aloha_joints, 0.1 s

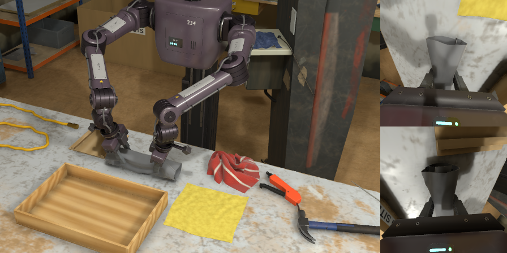R joints 83 14 -108 55 -72 28 43, 527 -75 54, -29 25 -92, -96 -2 29, 44. L joints 83 15 -109 58 -70 27 48, 525 67 53, -27 -26 -93, 96 2 -29, 44. Torso joints 762. Base. Camera 1834 669 1114, -80 -29 -53, -37 93 3
[1.457, 0.260, -1.897, 1.008, -1.218, 0.475, 0.837, 0.40, 1.448, 0.249, -1.887, 0.960, -1.258, 0.487, 0.753, 0.40, 0.762, 0.000, 0.000, 0.000]

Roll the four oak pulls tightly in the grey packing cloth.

[1.455, 0.218, -1.917, 0.921, -1.186, 0.478, 0.791, 0.38, 1.446, 0.219, -1.898, 0.895, -1.225, 0.472, 0.734, 0.38, 0.762, 0.000, 0.000, 0.000]
